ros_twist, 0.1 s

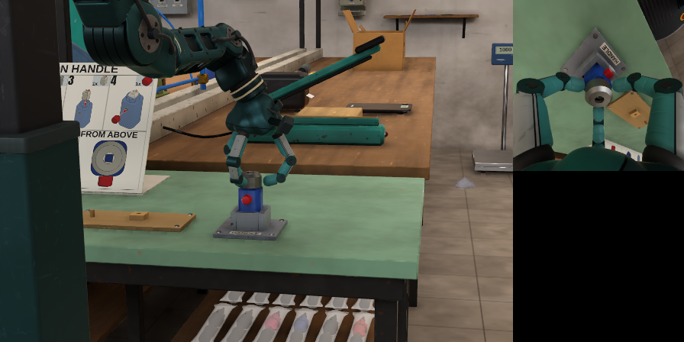R 506 -132 82, -4 9 -100, -34 94 10, 45, tips 0 -31 136, 27 15 136, -27 15 136. Base. Camera -844 -527 393, 94 27 -20, 27 -96 -2

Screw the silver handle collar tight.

twist: {linear: {x: 0.007, y: -0.005, z: -0.001}, angular: {x: -0.01, y: 0.03, z: 1.45}}
gripper: {position: 0.045}
thumb: {thumb_x: 0.000, thumb_y: 0.000, thumb_z: 0.000}
index: {index_x: 0.000, index_y: 0.000, index_z: 0.000}
middle: {middle_x: 0.000, middle_y: 0.000, middle_z: 0.000}
cmd_vel: {linear: {x: 0.000, y: 0.000}, angular: {z: 0.00}}
